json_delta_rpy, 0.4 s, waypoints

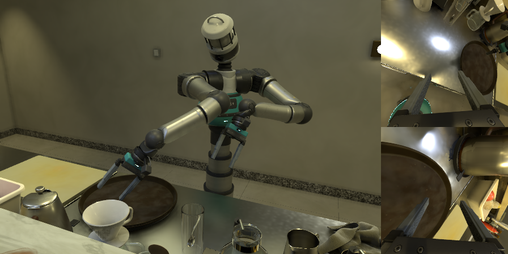R 339 -577 101, -10 -66 -75, 0 -75 66, 78. L 349 -169 153, 25 -56 -79, -27 -83 49, 66. Camera 1293 -671 629, -89 35 -31, 36 93 1

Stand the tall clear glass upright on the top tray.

{"right": {"position": {"x": 109.2, "y": 98.7, "z": 49.9}, "rotation": {"roll": 21.4, "pitch": -19.4, "yaw": -13.3}}, "left": {"position": {"x": 0.6, "y": 16.2, "z": 7.1}, "rotation": {"roll": 1.2, "pitch": -0.7, "yaw": 0.1}, "grip": 0.97}}
